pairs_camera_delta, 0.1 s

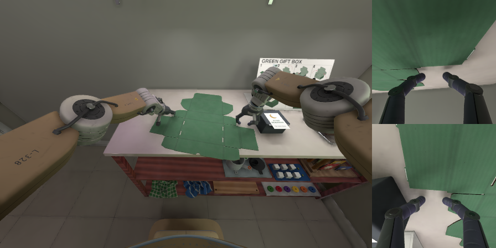R 328 -6 695, 7 52 85, -98 -14 16, 35, tips 0 -26 146, 0 25 146. L -112 -71 760, 13 4 99, -98 -15 13, 35, tips 0 26 146, 0 -26 147. Base. Head 0 45. Camera 1313, 0 -70 -71

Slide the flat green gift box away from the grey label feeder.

R: position x=-6 y=+14 z=+3 rotation rx=+0.0 ry=-0.1 rz=+0.0 grip=+1 index index_x=+0 index_y=+1 index_z=+0 | L: position x=-5 y=+17 z=-1 rotation rx=-0.6 ry=-0.6 rz=-0.5 grip=+1 thumb thumb_x=+0 thumb_y=+0 thumb_z=+0 index index_x=+0 index_y=+0 index_z=+0 | base forward=+0 left=+0 turn_left=+0.0
